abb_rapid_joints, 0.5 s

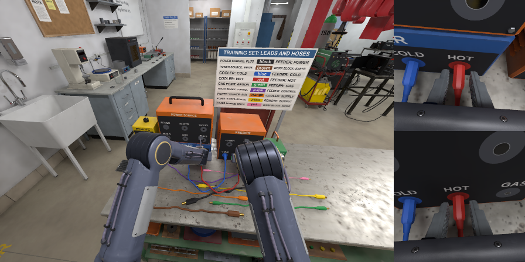R joints -34 59 -48 91 -70 -12 86, 675 -177 53, 71 0 -71, 0 -100 0, 29. L joints -24 57 -8 84 -93 23 97, 676 39 53, 71 0 -70, -1 -100 -1, 29. Torso joints 511. Base. Camera 61 8 690, 80 8 -59, 10 -100 0
T_ROB_R: MoveAbsJ [-33.6,59.0,-48.0,91.3,-70.2,-12.3,86.2], vmax, fine, tool0;
T_ROB_R: g_MoveTo 29.3;
T_ROB_L: MoveAbsJ [-23.7,57.0,-7.9,84.2,-92.6,22.8,97.0], vmax, fine, tool0;
T_ROB_L: g_MoveTo 29.3;
Set_torso [511.0];
Set_base [0.0,0.0,0.0];

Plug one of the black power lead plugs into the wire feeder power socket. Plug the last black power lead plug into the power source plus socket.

T_ROB_R: MoveAbsJ [-33.2,51.8,-43.6,95.4,-68.9,-6.8,80.7], vmax, fine, tool0;
T_ROB_L: MoveAbsJ [-25.3,52.5,-7.8,88.5,-90.2,25.7,97.1], vmax, fine, tool0;
